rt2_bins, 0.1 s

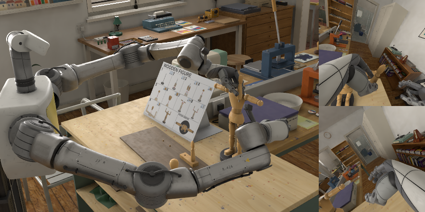R 872 -155 281, 14 91 -39, 99 -15 0, 39, tips 14 23 134, 26 78 136, 7 78 135, -11 43 71. L 817 13 346, 31 -73 -61, -90 -44 7, 6, tips 16 -34 134, 17 -64 135, 7 -49 68, -11 -46 61. Base. Camera 328 -1374 939, 12 91 -40, 99 -15 -5

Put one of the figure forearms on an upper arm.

0 128 128 128 128 128 128 160 128 128 128 128 128 128 128 128 128 128 128 128 142 124 132 128 128 128 255 128 128 128 128 128 128 128 128 128 128 128 128 128 128 128
